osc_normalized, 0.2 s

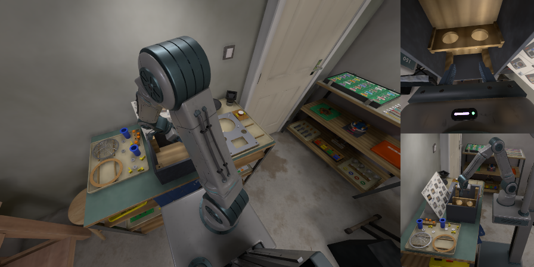R 433 16 1040, 0 -57 -82, 100 -1 0, 56. Base. Camera -7 118 1598, 58 -27 -77, -42 -91 0

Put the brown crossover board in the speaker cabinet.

[0.053, -0.191, 0.084, 0.000, 0.000, 0.000, -0.02, 0.000, 0.000, 0.000]
